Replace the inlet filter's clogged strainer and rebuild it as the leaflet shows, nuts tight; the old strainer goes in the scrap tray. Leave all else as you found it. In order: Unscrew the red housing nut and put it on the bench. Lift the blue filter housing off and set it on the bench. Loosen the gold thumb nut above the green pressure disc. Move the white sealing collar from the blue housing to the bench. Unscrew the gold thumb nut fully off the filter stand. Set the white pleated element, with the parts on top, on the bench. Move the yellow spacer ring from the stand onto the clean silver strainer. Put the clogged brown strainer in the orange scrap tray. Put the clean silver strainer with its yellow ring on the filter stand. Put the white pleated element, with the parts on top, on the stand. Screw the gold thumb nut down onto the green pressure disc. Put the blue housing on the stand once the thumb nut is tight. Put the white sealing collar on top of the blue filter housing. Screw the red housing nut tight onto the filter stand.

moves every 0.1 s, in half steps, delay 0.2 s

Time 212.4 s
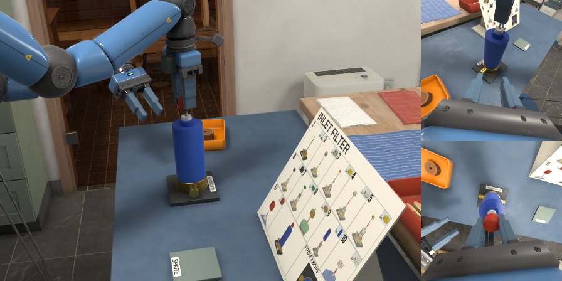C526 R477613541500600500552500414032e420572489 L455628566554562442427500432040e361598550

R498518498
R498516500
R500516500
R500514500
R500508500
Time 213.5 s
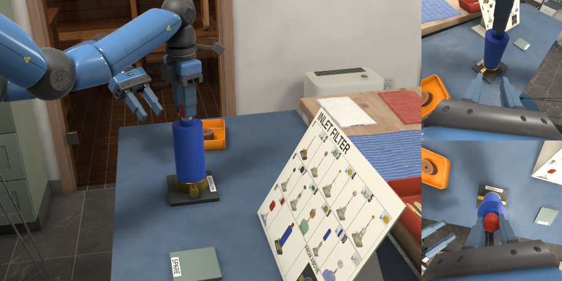C526 R477618541500600500551500414032e419573488 L454628566554562442427500432040e361598550

R500504498500590500500
R500504498500608500500
R500504498500612500500
R500504498500612500500
R500504498500612500500
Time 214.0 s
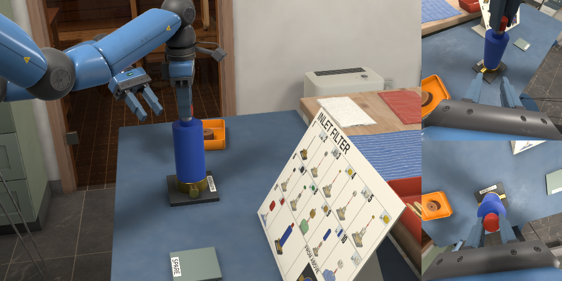C526 R477618541500600500486500401032e419573488 L454628566554561442427500432040e361598550

R500504498500612500500
R500504498500612500500
R500504498500612500500
R498504496500612500500
R498504496500612500500
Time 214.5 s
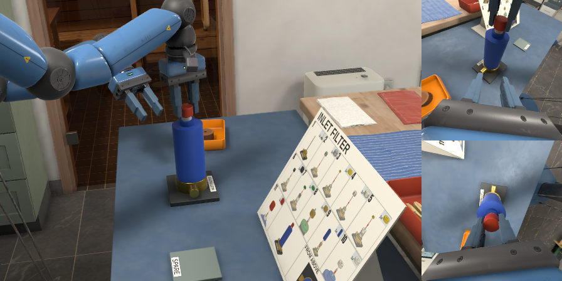C526 R477618541500600500407500463032e419573488 L454628566554561442427500432040e361598550

R498504496500612500500
R498504496500612500500
R498504496500612500500
R498504498500612500500
R498504498500612500500
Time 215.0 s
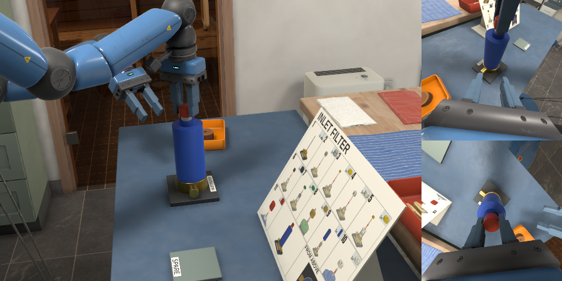C526 R478618541500600500421500562032e419573488 L455628566554562442427500432040e361598550

R498504498500612500500
R498504498500612500500
R498504498500612500500
R498504498500612500500
R498504498500612500500
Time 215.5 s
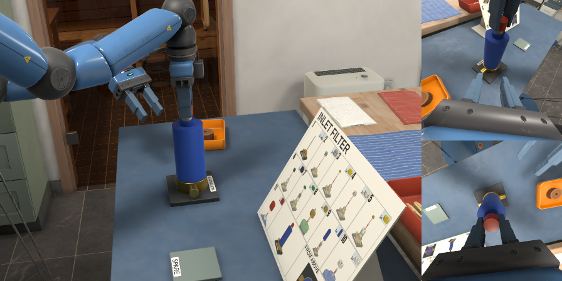C526 R478618541500600500514500599032e419572488 L455628566554562442427500432040e361598550

R498504498500612500500
R498504498500612500500
R498504498500612500500
R498506498500612500500
R498506500500612500500
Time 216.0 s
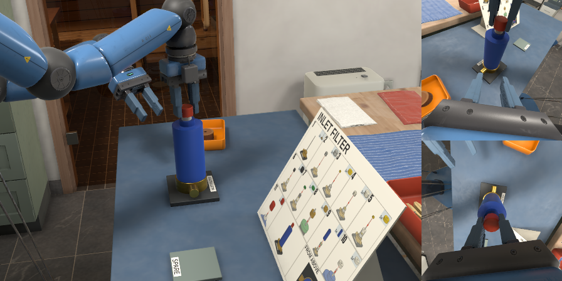C526 R478618541500600500593500537032e419572488 L454628566554562442427500432040e361598550

R498506500500612500500
R498506500500604500500
R498506498500566500500
hold
hold
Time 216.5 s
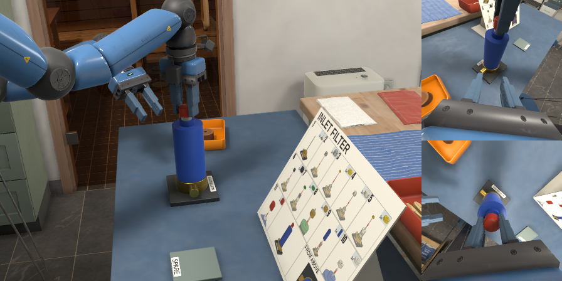C526 R477618541500600500583500444032e419572488 L454628566554562442427500432040e361598550

hold
R500506498500496500510
R500506498500486500509
R500504498500448500500
R500504500500410500500
R500500500500394500500
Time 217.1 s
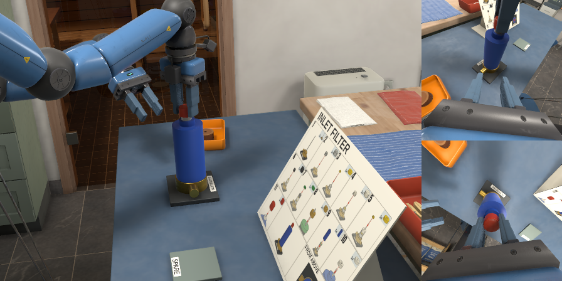C526 R477618541500600500583500444037e419573488 L454628566554562442427500432040e361598550

R498498500500390500500
R498498500500390500500
R498498500500390500500
R500500500500390500500
R500500500500388500500
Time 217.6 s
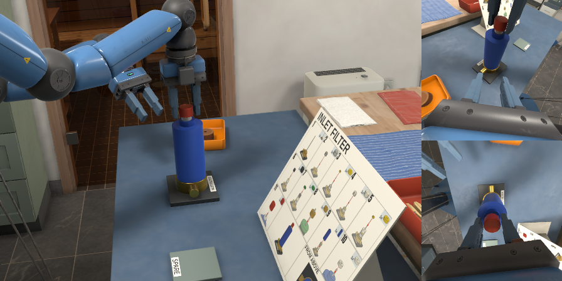C526 R477619541500600500593500536041e419573488 L455628566554562442427500432040e361598550

R500500500500388500500
R500498500500390500500
R500498500500390500500
R500500500500390500500
R500500500500390500500
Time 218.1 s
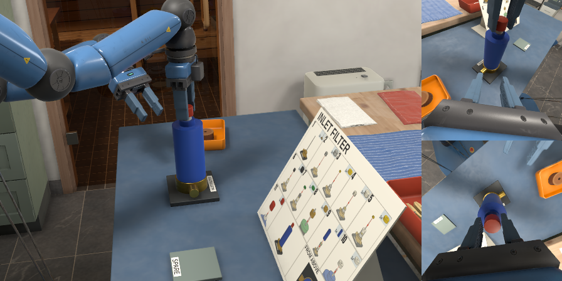C526 R477619541500600500516500599041e419573488 L455628566554562442427500432040e361598550

R500500500500390500500
R500498500500390500500
R500498498500388500500
R500498498500390500500
R498500500500390500500
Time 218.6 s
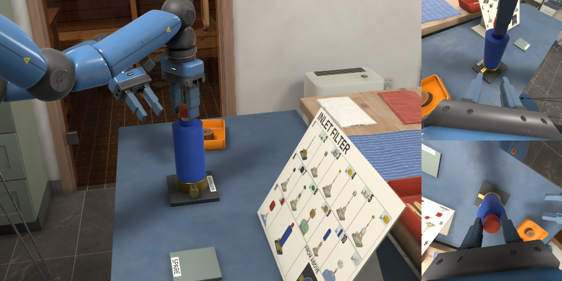C526 R477618541500600500422500563041e419573488 L455628566554562442427500432040e361598550

R498500500500390500500
R500500500500390500500
R500500500500390500500
R500498500500390500500
R500498500500388498500
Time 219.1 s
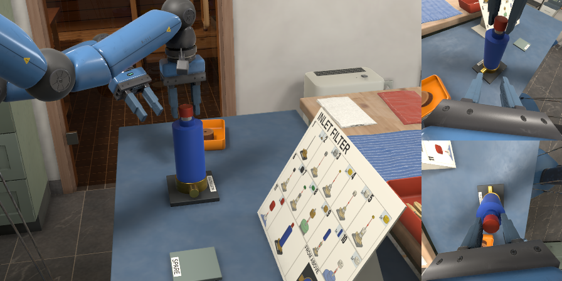C526 R477618541500600500403500474041e419573488 L455628566554562442427500432040e361598550

R500500500500388498500
R500500500500390500500
R500500500500390500500
R500498500500390500500
R498500500500398500485
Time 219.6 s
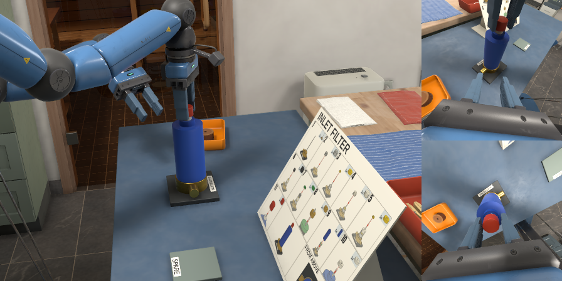C526 R477618541500600500484500401041e419573488 L455628566554562442427500432040e361598550

R500500500500440500500
R500500500500492500500
R500498500500550500500
R500498500500590500500
R500498498500608500500
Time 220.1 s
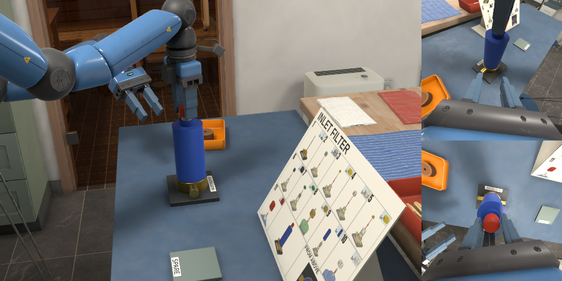C526 R477618541500600500548500412037e419573488 L455628566554562442427500432040e361598550

R500498498500610500500
R500500498500610500500
R500500498500610500500
R500500498500612500500
R500500498500612500500 L500500498
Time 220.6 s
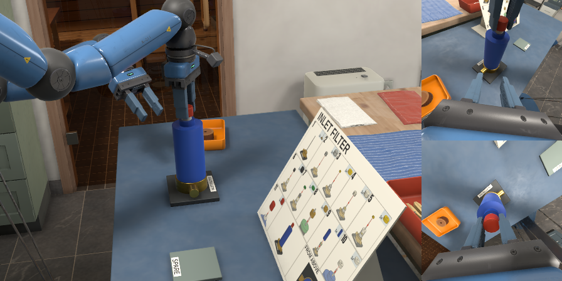C526 R477618541500600500456500410032e419573488 L455628566554561442427500432040e361598550

R500500498500610500500
R498500496500610500500
R498500496500610500500
R498500496500610500500
R498500496500612500500
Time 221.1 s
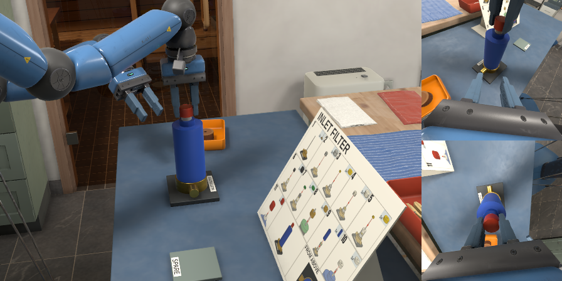C526 R477618541500600500400500494032e419573488 L455629566554562442427500432040e361598550

R498500496500612500500
R498500498500610500500
R498500498500610500500
R498500498500610500500
R498500498500610500500
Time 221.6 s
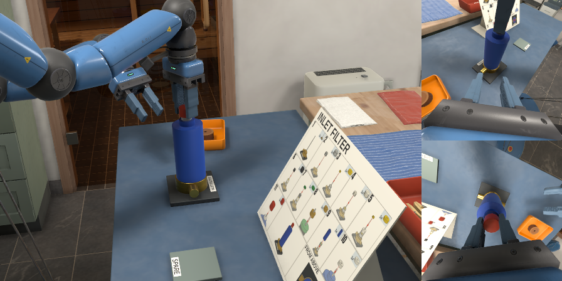C526 R478619541500600500445500583032e419573488 L455629566554562442427500432040e361598550

R498500498500610500500
R498500498500612500500
R498500498500612500500
R498500498500610500500
R498500498500610500500
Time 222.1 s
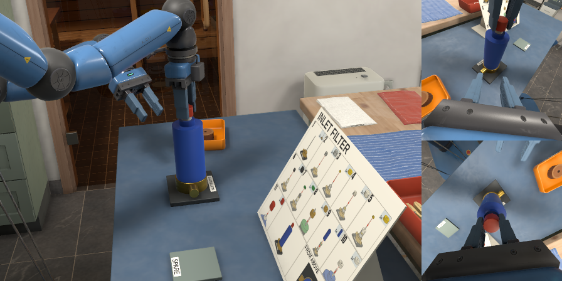C526 R478619541500600500545500590032e419573488 L455629566554562442427500432040e361598550

R498500500500610500500
R498500500500610500500
R498500500500610500500
R498500500500610500500
R498500500500604500500
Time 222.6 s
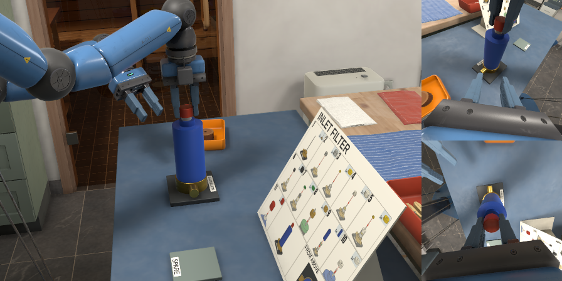C526 R477619541500600500600500507032e419573488 L455629566554562442427500432040e361598550

R498500500500564500500
R500500500500522500500
R500500500500504500500
hold
R500500500500500500510
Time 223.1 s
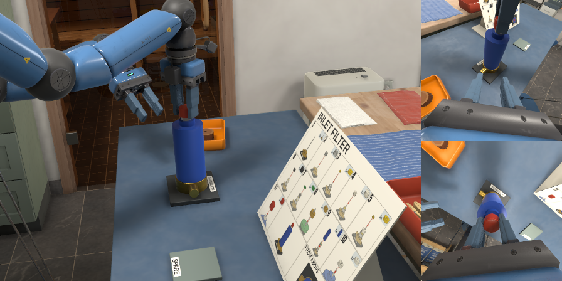C526 R477619541500600500580500440032e419573488 L455629566554562442427500432040e361598550

R500500500500496500508
R500500500500484500500
R500500500500446500500
R500500500500410500500
R500498500500394500500
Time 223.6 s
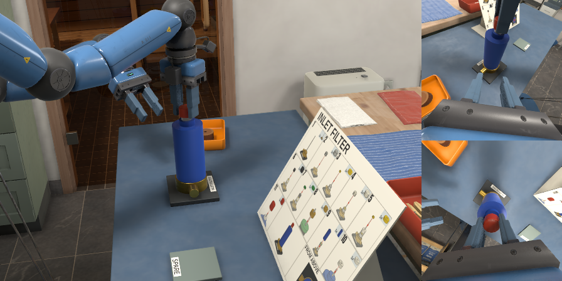C526 R477619541500600500586500449036e419573488 L455628566554562442427500432040e361598550

R498498500500390500500
R498498500500390500500
R500500498500390500500
R500500498500390500500
R500500500500390500500
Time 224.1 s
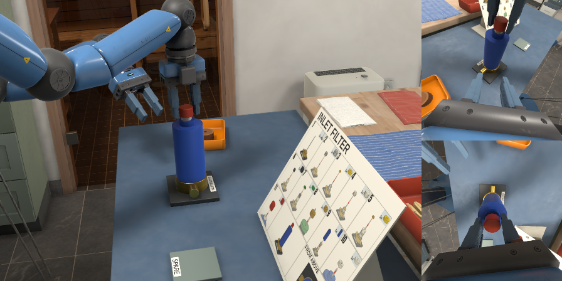C526 R477619541500600500589500545040e419573488 L455629566554562442427500432040e361598550

R500500500500390500500
R500498500500388500500
R500498500500388500500
R500500500500390500500
R500500500500390500500
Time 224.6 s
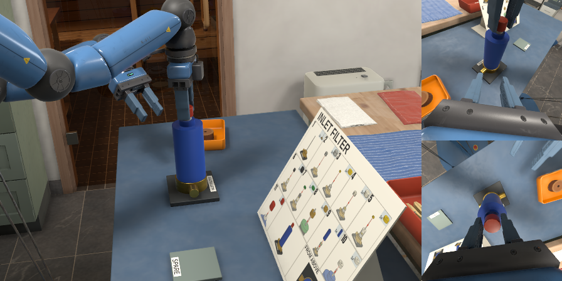C526 R477619541500600500505500600040e419573488 L455629566554562442427500432040e361598550

R500498500500390500500
R500498500500390500500
R500500500498390500500
R498500500498390500500
R498498500500390500500
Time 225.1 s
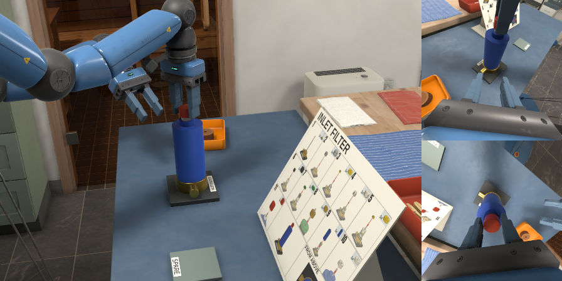C526 R477618541500600500416500555040e419573488 L455629566554562442427500432040e361598550

R500498500500390500500
R500500498500390500500
R500500500500388500500
R500500500500390500500
R500498500500390500500
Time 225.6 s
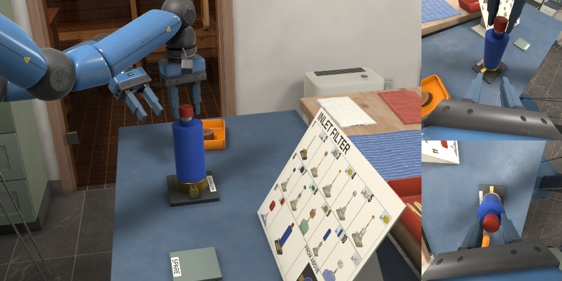C526 R477618541500600500411500455040e419573488 L455629566554562442427500432040e361598550

R500498500500390500500
R500500500500390500500
R500500500500388500500
R498498500500388500500
R498498500500398500484
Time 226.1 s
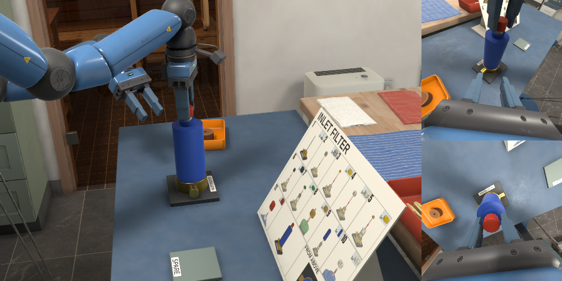C526 R477618541500600500494500400040e419573488 L455629566554562442427500432040e361598550

R500500500500440500500
R500500500500494500500
R500500498500550500500
R500500500500590500500
R500500498500608500500
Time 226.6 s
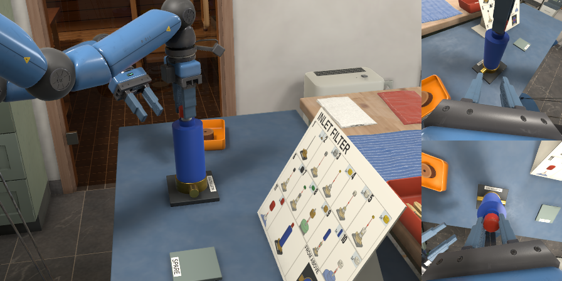C526 R477618541500600500543500410032e419573488 L455629566554562442427500432040e361598550

R500500498500610500492
R500500498500610500500
R500500498500610500500
R500500498500612500500
R500500498500610500500
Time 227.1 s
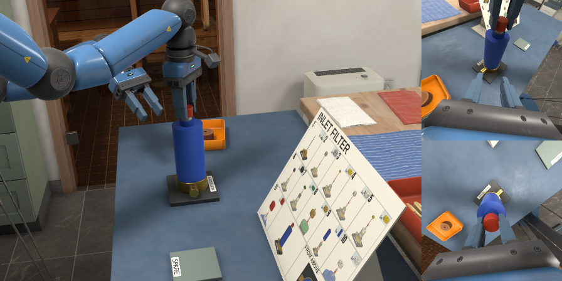C526 R477618541500600500446500416032e419573488 L455629566554561442427500432040e361598550

R500500498500610500500
R500500496500610500500
R500500496500612500500
R498500496500612500500
R498500496500610500500
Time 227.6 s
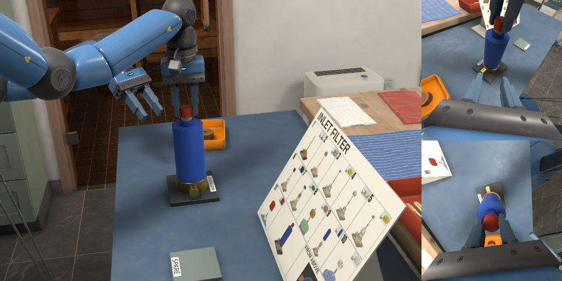C526 R477618541500600500400500504032e419573488 L455629566554561442427500432040e361598550

R498500496498610500500
R498500496498610500500
R498500496498610500500
R498500496498610500500
R496500498498610500500
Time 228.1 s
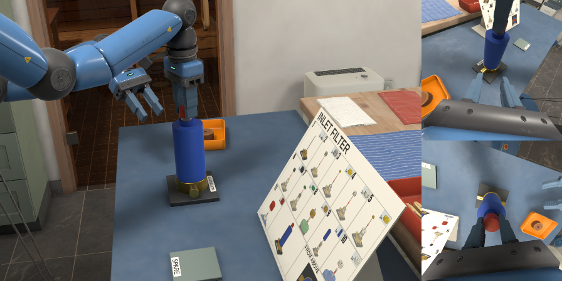C526 R478618541500600501453500589032e419573488 L455629566554562442427500432040e361598550

R496500498498612500500
R496500498500612500500
R496500498500610500500
R496500498500610502500
R496500498500610502500
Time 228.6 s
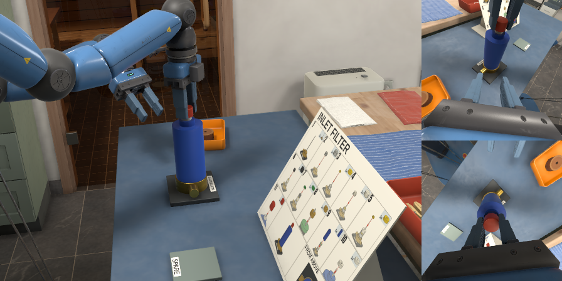C526 R478618541500600500554499584032e419573488 L455629566554562442427500432040e361598550

R498500500500610500500
R498500500500610502500
R498500500500610502500
R498500500500612500500
R498500500500604500500
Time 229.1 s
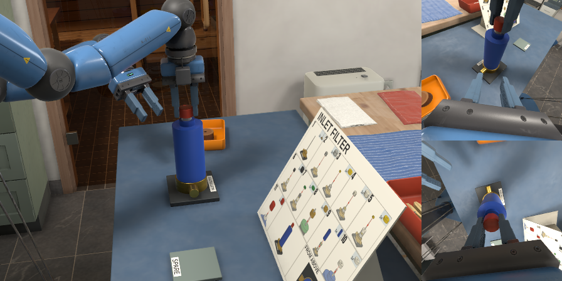C526 R478619541500600500600500507032e419573488 L455628566554562442427500432040e361598550

R498500500500564500500
R500500500500522500500
hold
hold
hold
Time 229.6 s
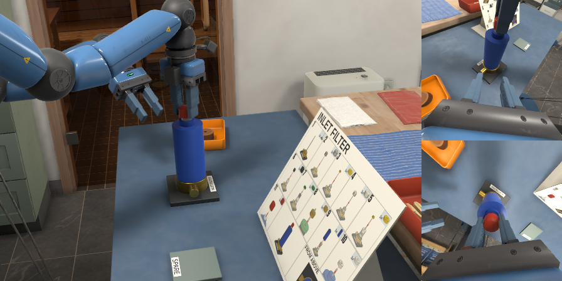C526 R477619541500600500580500440032e419573488 L455628566554562442427500432040e361598550

hold
hold
hold
R500500500500500500510
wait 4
R500500500
R500500500500476500500
R500500500500430500500
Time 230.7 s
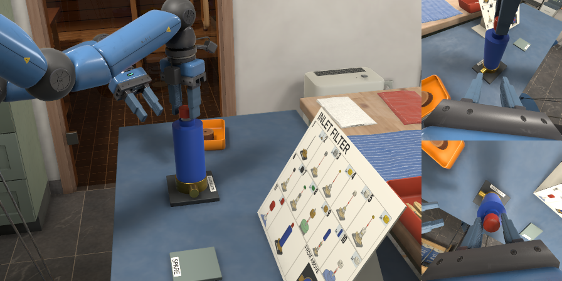C526 R477619541500600500580500440042e419573488 L455629566554562442427500432040e361598550

R500500500500400500500
R500500500500392502500
R500498500500390502500
R500498500500390500500
R500498500500390500500
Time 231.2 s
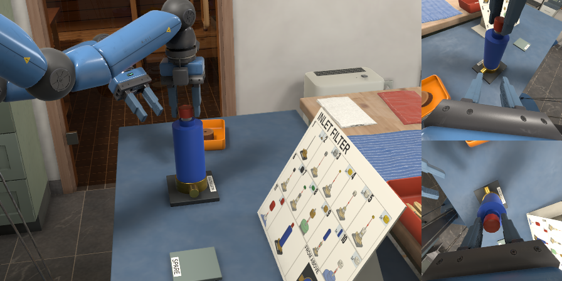C526 R477619541500600500600500501042e419573488 L455628566554562442427500432040e361598550

R498500500500390500500
R500500500500390500500
R500500500500390500500
R500498500500414500500
R500498500500458500500
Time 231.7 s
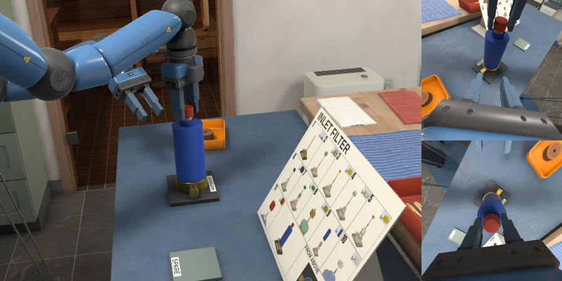C526 R477619541500600500549500587042e419573488 L455629566554562442427500432040e361598550

R500500500
hold
R498500500500500500482
hold
hold
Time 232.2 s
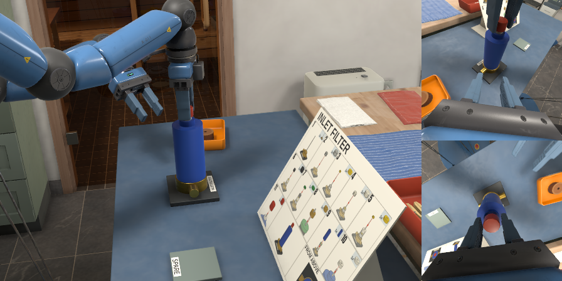C526 R478619541500600500512500599042e419573488 L455629566554562442427500432040e361598550

hold
hold
hold
R500502500500504500500
R500508500500512500500
R500510500500534500500
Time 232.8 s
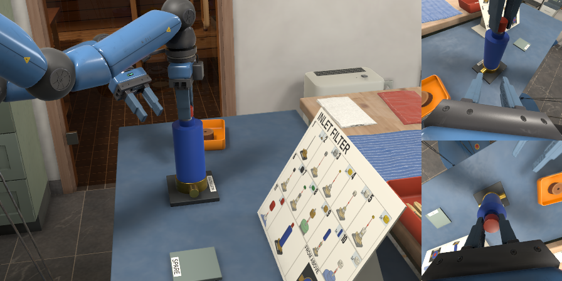C526 R477619541500600500512500599032e419573488 L455629566554562442427500432040e361598550

R500510500500566500500
R500510500500590500500
R500510500500598500500
R500510500500576500500
R500510500500538500500
